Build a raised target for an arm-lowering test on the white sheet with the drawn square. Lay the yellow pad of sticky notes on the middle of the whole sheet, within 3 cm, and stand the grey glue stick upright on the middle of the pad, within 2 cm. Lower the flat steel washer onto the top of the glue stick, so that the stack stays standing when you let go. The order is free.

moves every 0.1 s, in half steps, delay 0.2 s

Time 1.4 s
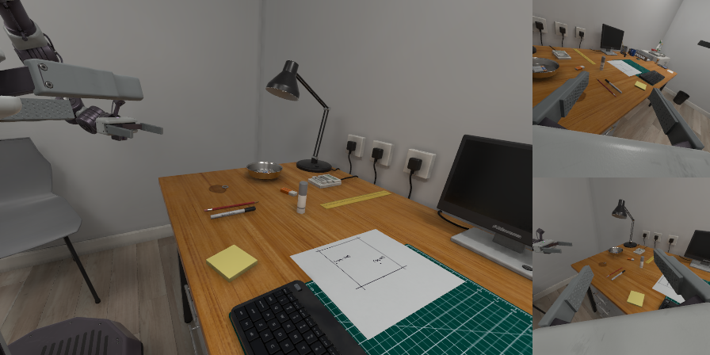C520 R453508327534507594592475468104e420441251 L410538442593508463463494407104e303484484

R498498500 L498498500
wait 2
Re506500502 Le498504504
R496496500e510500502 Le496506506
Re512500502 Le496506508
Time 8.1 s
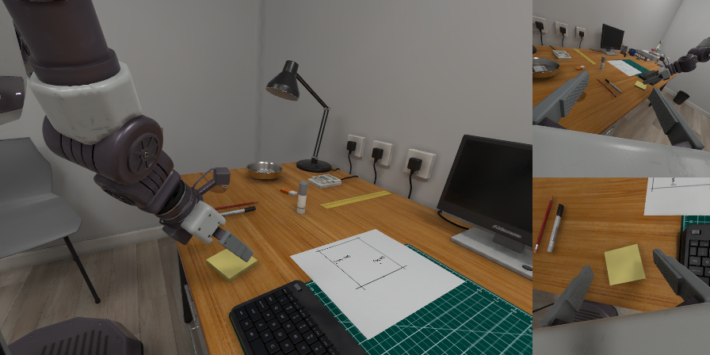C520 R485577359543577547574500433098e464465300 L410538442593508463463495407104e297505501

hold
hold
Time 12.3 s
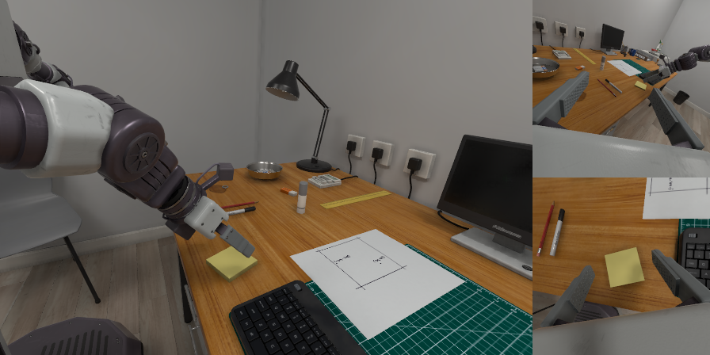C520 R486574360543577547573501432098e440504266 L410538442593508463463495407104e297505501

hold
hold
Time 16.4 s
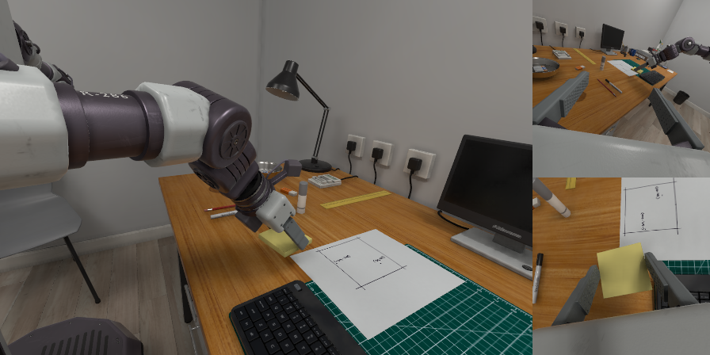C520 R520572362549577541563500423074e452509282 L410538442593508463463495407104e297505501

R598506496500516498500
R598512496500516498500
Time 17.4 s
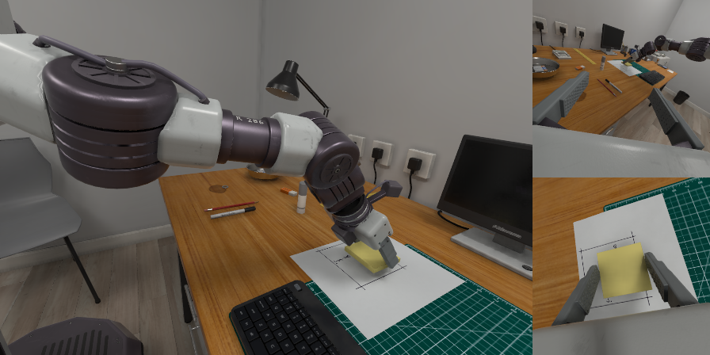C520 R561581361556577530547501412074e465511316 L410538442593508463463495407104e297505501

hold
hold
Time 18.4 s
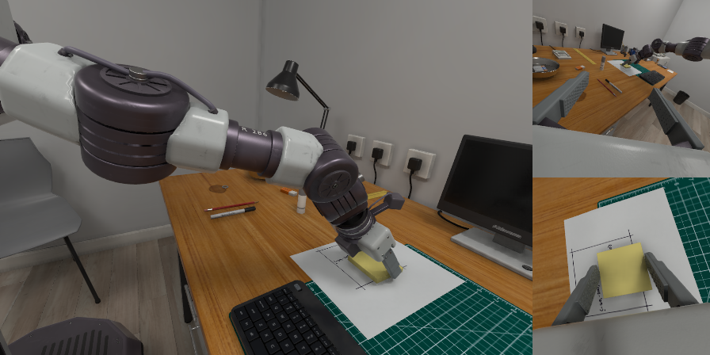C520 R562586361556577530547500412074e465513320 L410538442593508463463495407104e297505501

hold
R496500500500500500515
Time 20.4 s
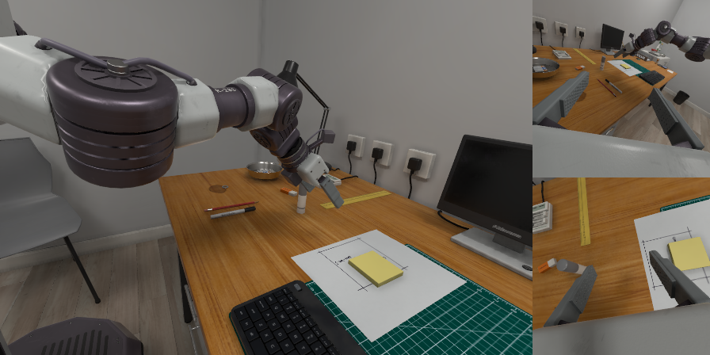C520 R535561397558574534551500414090e465511318 L410538442593508463463495407104e297505501

R458498558502498498500
R464506549
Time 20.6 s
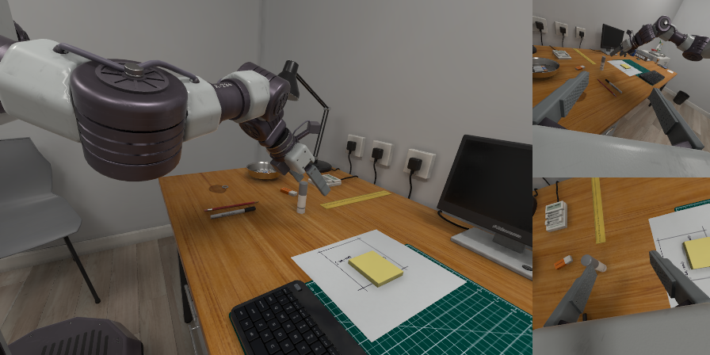C520 R529559405558573535552500415090e466512322 L410538442593507463463494407104e297505501

R471510537
R481510525
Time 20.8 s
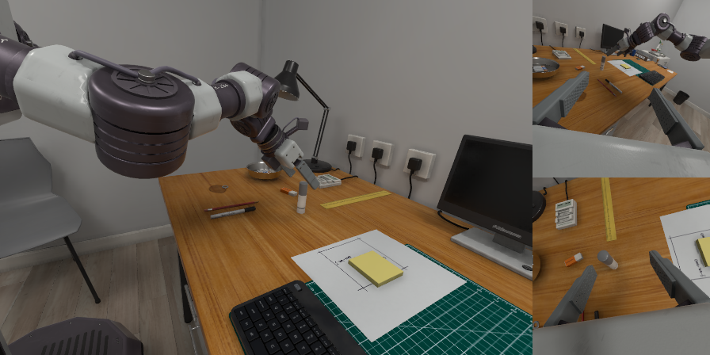C520 R525560411559572536552500415090e466513326 L410538442593507463463494407104e297505501

R488506512
hold
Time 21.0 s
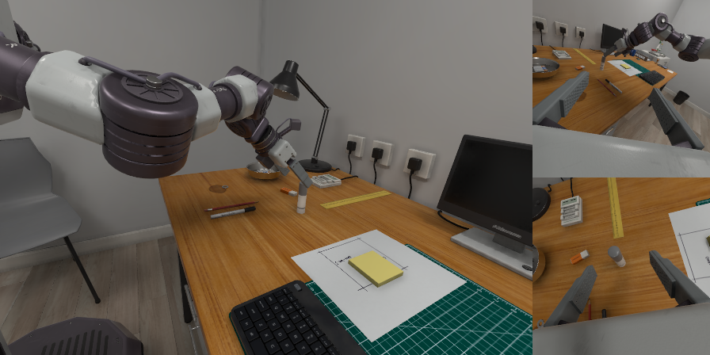C520 R523561415559572536553500415090e465514329 L410538442593507463463494407104e297505501

hold
hold
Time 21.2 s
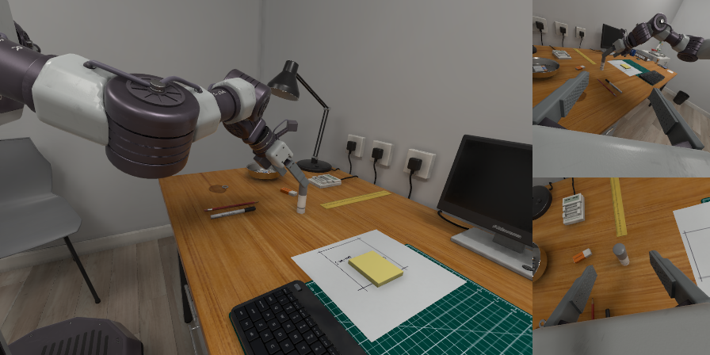C520 R522562416559572536552500415090e465515329 L410538442593507463463494407104e297505501

hold
R506510502500500500470
R516522507
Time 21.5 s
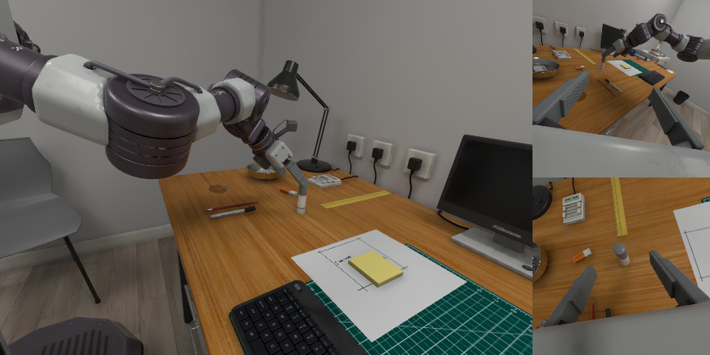C520 R522562416559572536553500415090e465515329 L410538442593508463463495407104e297505501

R523532513
R527536517
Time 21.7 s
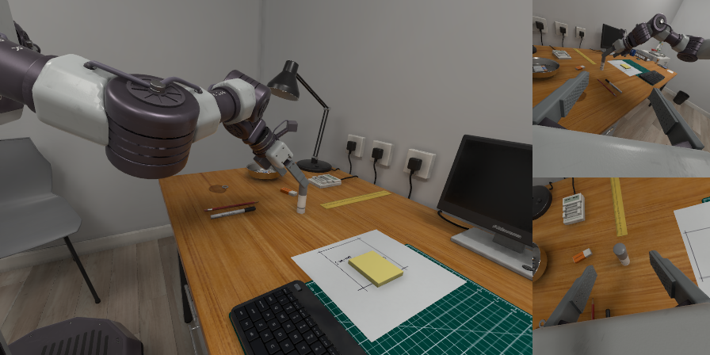C520 R523563417558573536553500415084e465515330 L410538442593508463463495407104e297505501

R529538517
R529536515
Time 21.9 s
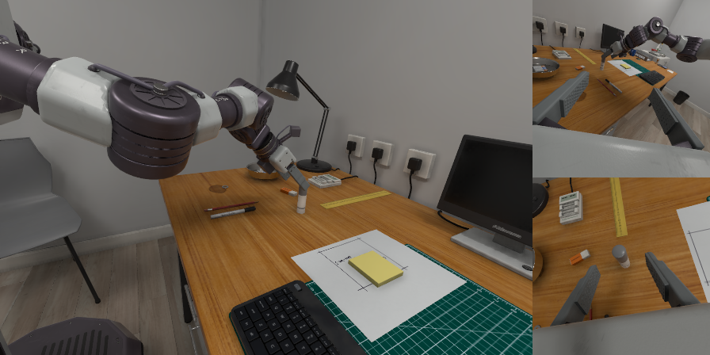C520 R526567419558573536553500415067e465516333 L410538442593508463463494407104e297505501

R522532511
R518526511
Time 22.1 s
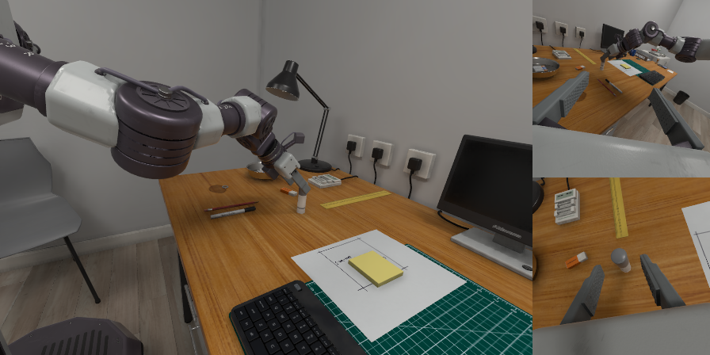C520 R529572421558573536553500415060e464517336 L410538442593508463463495407104e297505501

R516520507
R512512506
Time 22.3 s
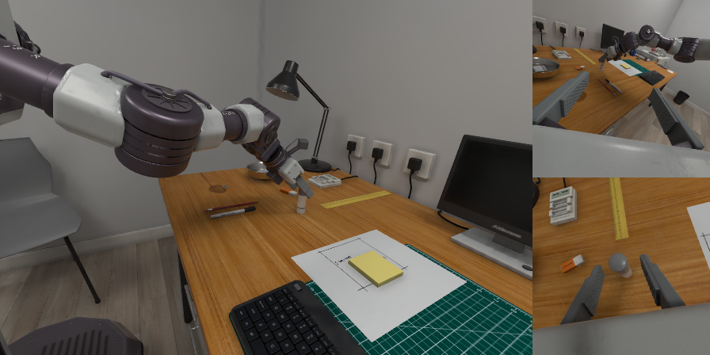C520 R531575422558573536553500415060e464518338 L410538442593508463463494407104e297505501

R504506502
hold
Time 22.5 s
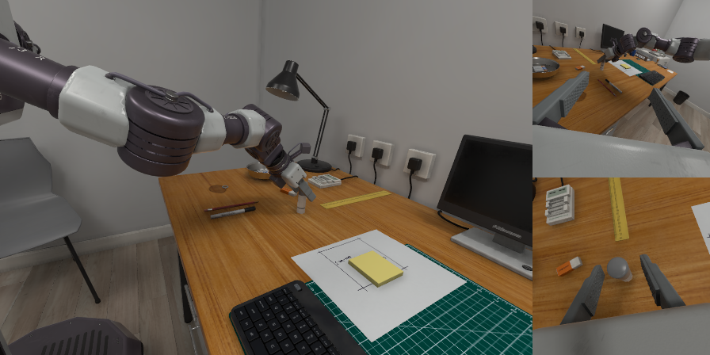C520 R533577423558573536553500415060e463518340 L410538442593508463463494407104e297505501

hold
hold
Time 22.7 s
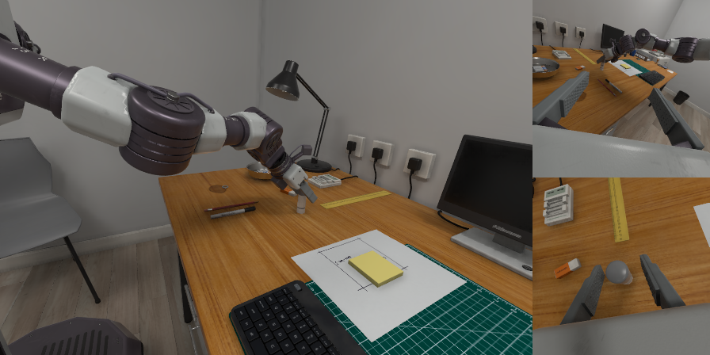C520 R534578424559573536553500415060e463518340 L410538442593507463463494407104e297505501

R500498496500500500460
R500498498500500500460
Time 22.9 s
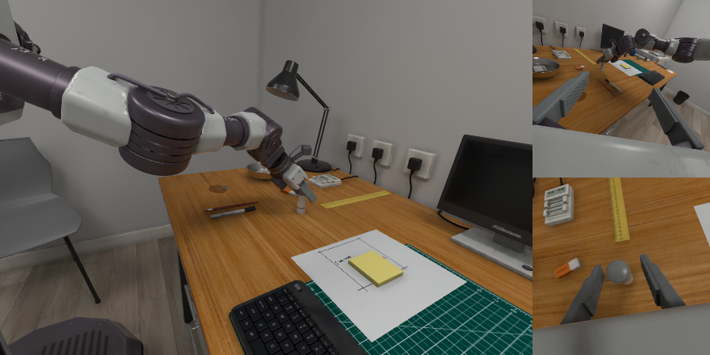C520 R534578424559573536553500415060e463518340 L410538442593507463463494407104e297505501

R500498498500500500460
R498498498500500500464
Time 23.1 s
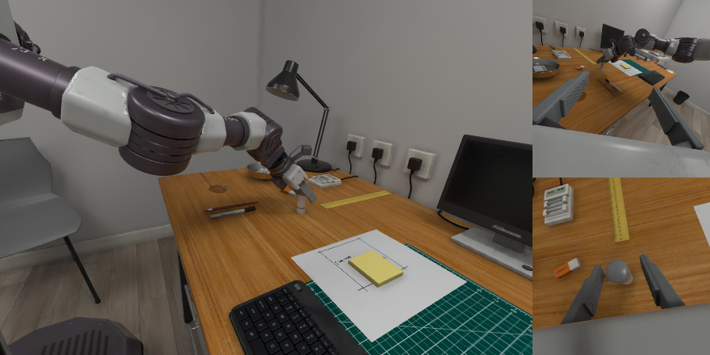C520 R534578424559573536553500415053e463518340 L410538442593508463463494407104e297505501

hold
hold
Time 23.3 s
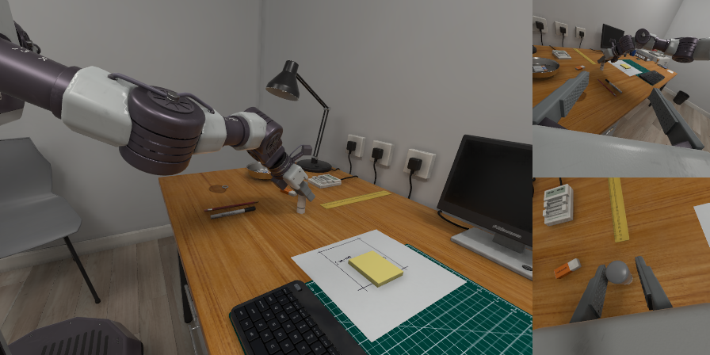C520 R534578424559573536553500415035e463518341 L410538442593508463463494407104e297505501

hold
hold
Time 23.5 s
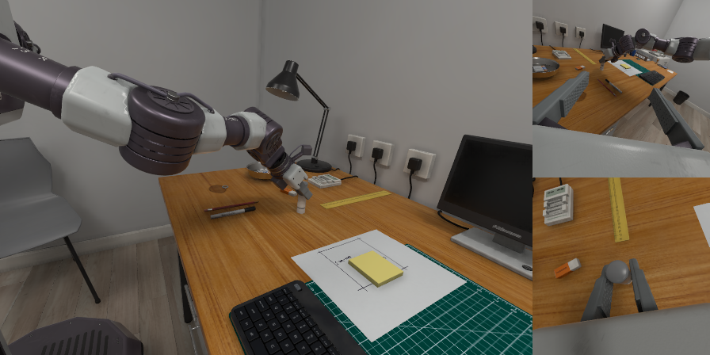C520 R534578424559573536553500415024e463518341 L410538442593507463463494407104e297505501

R498496498
R498480498
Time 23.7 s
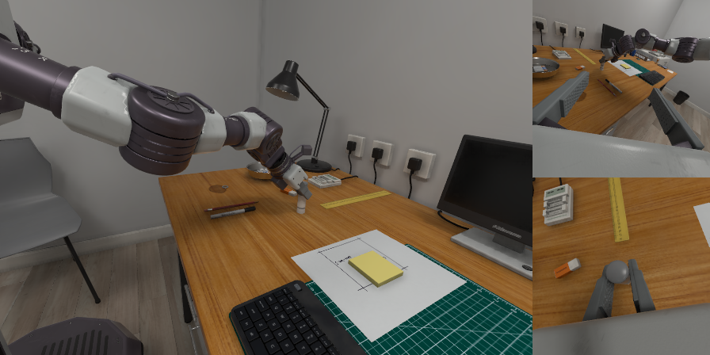C520 R534578424559573536553500415023e463518341 L410538442593507463463494407104e297505501

R502462494500500500490
R509448480
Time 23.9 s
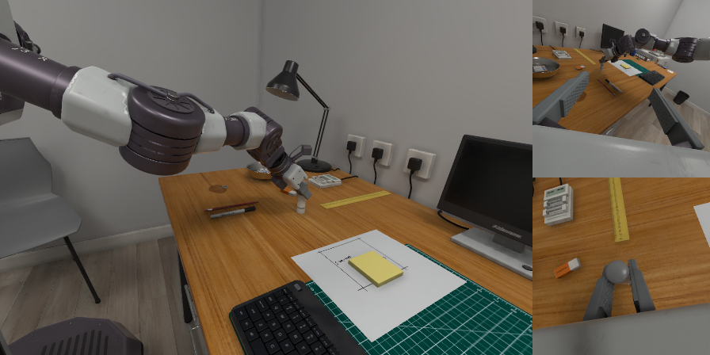C520 R533577424559573536553500415023e464517340 L410538442593508463463494407104e297505501

R519442461500502500500
R529448435500504500500
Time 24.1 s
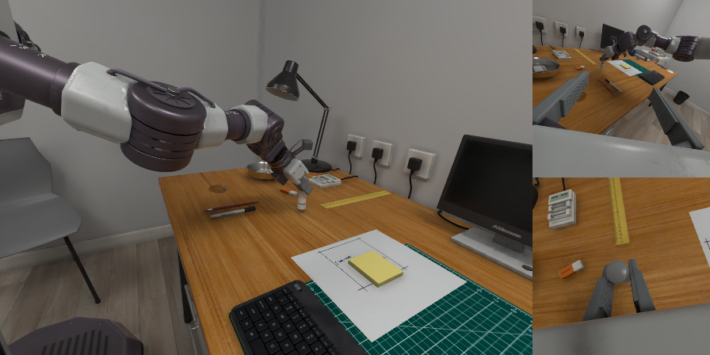C520 R534571422559573536553500415023e465515339 L410538442593507463463494407104e297505501

R539460414502508500500
R546474404502510500500
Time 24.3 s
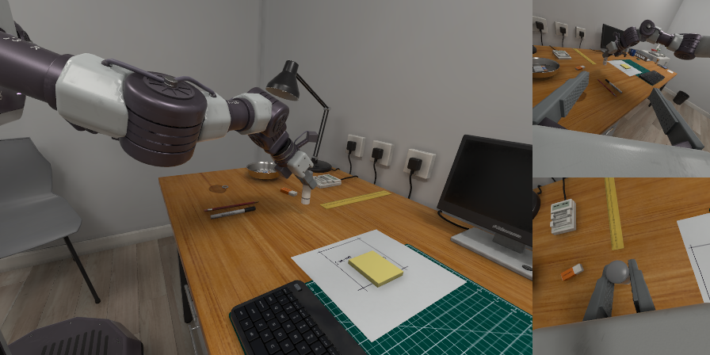C520 R538566416559573535551499414023e466512334 L410538442593507463463494407104e297505501

R548484402500510500500
R548492400500510500500
